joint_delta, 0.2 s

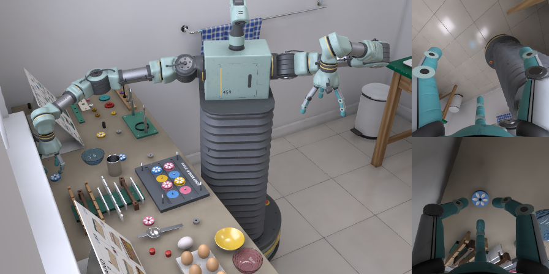R joints 49 86 -61 51 -113 92 0, 302 -771 55, 2 -2 -100, -44 90 -3, 51, tips 0 -34 146, 29 17 146, -29 17 146. L joints 125 58 -89 117 -111 138 -58, 358 287 354, 0 0 -100, 34 -94 0, 142, tips 0 82 147, 71 -41 147, -71 -41 147. Torso joints 324. Base. Camera 1778 -188 1200, -83 3 -56, 4 100 -1

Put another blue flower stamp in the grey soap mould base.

R473487495475530460507501t500501500i500500500m500500500 L500500500500500500500500
